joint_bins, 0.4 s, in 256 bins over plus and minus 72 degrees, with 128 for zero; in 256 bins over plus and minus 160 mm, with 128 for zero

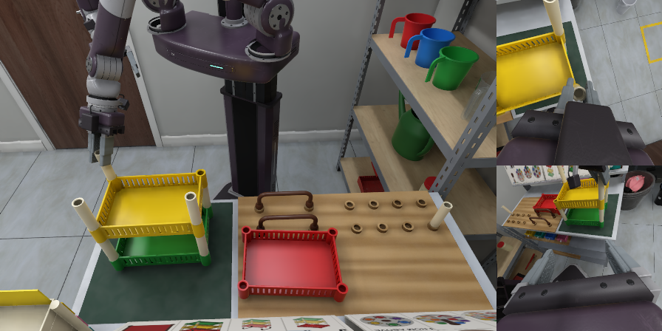R joints 53 16 39 128 69 53 3, 279 -206 325, 41 70 -58, 82 -56 -9, 94. L joints -33 51 -1 102 100 -20 -65, 531 -26 274, 51 7 -86, 13 -99 0, 23. Torso joints 892. Base. Camera 813 590 803, -59 -38 -71, -52 86 -3

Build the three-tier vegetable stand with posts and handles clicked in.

129 128 128 128 128 128 128 255 128 126 126 130 133 128 123 33 128 128 128 128
